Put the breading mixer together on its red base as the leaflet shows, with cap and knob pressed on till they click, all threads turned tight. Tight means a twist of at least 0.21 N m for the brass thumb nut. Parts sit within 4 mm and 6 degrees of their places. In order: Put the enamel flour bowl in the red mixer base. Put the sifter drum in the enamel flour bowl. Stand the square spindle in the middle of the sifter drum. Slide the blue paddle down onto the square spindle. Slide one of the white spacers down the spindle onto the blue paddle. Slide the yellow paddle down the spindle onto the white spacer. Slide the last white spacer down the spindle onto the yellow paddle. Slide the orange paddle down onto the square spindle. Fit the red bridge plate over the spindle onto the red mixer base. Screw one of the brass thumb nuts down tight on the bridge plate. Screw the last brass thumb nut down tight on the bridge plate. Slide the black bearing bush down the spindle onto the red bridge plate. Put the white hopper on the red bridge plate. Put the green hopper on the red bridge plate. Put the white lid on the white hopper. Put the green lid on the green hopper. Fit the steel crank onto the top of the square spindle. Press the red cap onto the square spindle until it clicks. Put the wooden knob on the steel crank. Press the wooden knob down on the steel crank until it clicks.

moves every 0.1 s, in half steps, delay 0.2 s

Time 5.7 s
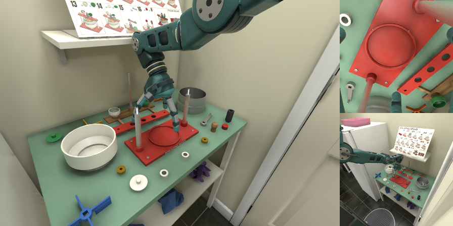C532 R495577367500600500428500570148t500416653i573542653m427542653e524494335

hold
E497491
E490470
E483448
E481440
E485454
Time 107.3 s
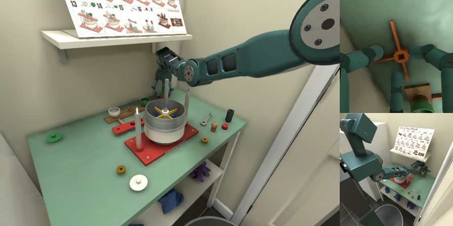C532 R494599461498600505496505400044t500469652i526515652m474515652e527540383

R500528497
R500522500
hold
R500504500
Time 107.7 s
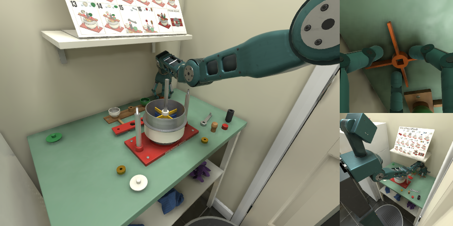C532 R494603460498600504496504400044t500469652i526515652m474515652e527539383

R500502500
hold
hold
Ri501501501
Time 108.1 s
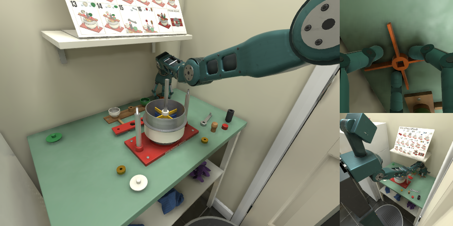C532 R494603460498600505496505400043t500469652i526515652m474515652e527539383

hold
Rt500504500i497498500m504498500
Ri496498500
Rt500504500m504498500
Rt500504500i497498500m504498500
Rt500504500i497498500m504498500
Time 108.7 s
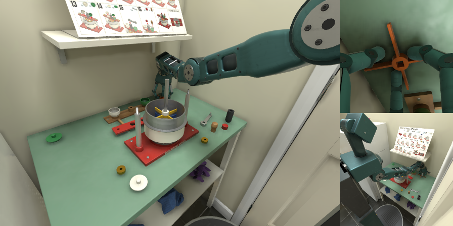C532 R494604460498600505496505400036t500473652i523513652m477513652e527539383

Rt500504500i497498500m504498500
Rt500504500i497498500m504498500
Rt500504500i497498500m504498500
Rt500504501i501500501m501500500
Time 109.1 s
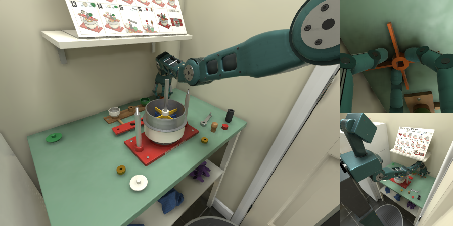C532 R494604460498600505496505400027t500478652i520511652m481511653e527539383

Rt500504500
Rt500505500
Rt500505500
Rt500505500
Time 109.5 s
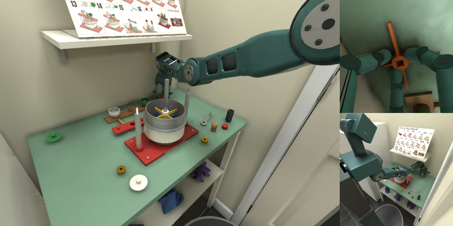C532 R494603460498600505496505400024t500484652i520511652m481511653e527539383

Rt500505500
Rt500503498i495497498m506496497
Rt500508495i487492494m514492493
Rt500514491i480488489m521488488
Ri479488489m521488488
R500492500
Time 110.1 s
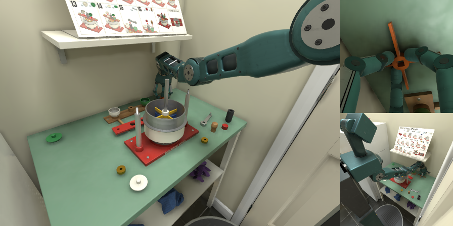C532 R494604460498600505496505400019t500488652i519511652m483510652e527539383

R500478500i480489489m520489489
R511470503i479489489m520489489
R530470505499500501500m520489489
R556478509497500503500
